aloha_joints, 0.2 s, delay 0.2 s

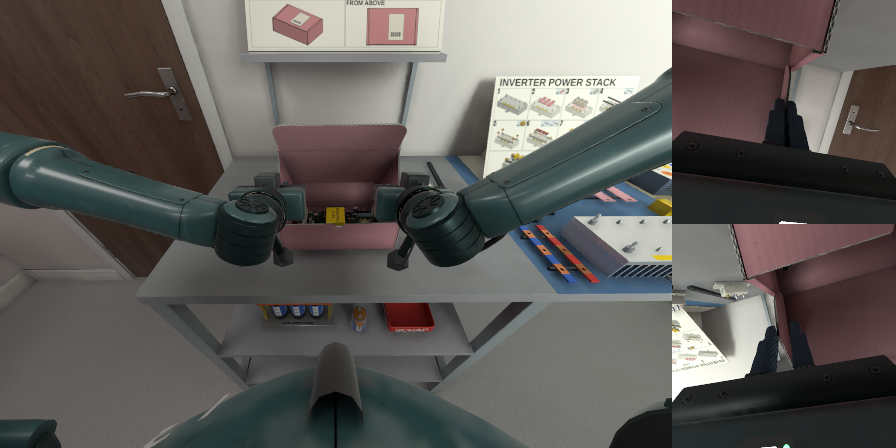R joints 133 25 -133 137 -146 77 130, 478 -116 940, 93 -1 -37, 2 100 3, 16. L joints 107 34 -110 133 -157 92 109, 493 107 936, 95 3 -33, -3 100 0, 2. Torso joints 247. Base. Head 0 42. Camera 113 0 1182, 74 0 -67, 0 -100 0
[1.860, 0.597, -1.927, 2.327, -2.736, 1.603, 1.898, 0.02, 2.314, 0.440, -2.314, 2.387, -2.545, 1.351, 2.268, 0.15, 0.247, 0.000, 0.000, 0.000, -0.001, 0.733]

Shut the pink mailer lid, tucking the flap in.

[1.860, 0.590, -1.930, 2.325, -2.741, 1.615, 1.898, 0.00, 2.541, 0.573, -2.330, 2.363, -2.159, 1.074, 1.747, 0.27, 0.248, 0.000, 0.000, 0.000, 0.000, 0.733]
